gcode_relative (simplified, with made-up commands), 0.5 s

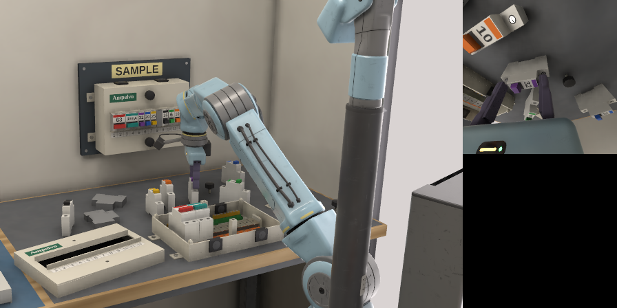R 643 -197 70, 0 0 -100, 78 -63 0, 56. Base. Camera -511 980 621, 63 -72 -28, -75 -66 4

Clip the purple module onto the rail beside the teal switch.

G91 G1 X-1.6 Y1.2 Z-6.7 A0.0 B0.0 C0.0 S37.8
